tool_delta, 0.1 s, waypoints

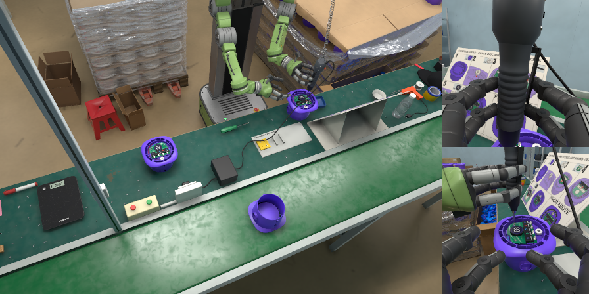R 410 1218 1143, 92 30 24, 25 -2 -97, 86, tips 18 -51 147, 18 51 147, -18 21 147, -18 -21 147. L 555 1172 1186, 70 -5 -71, -71 -6 -70, 36, tips 19 25 151, 18 -27 148, -18 -27 145, -18 17 146. Base. Camera 1400, 6 84 54, 100 -8 0

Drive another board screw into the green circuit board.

R498500500499500500501t500500500i500500500m500500500r500500500 L497500499500500498485t500477493i500516496m500549472r500454467 B501500500
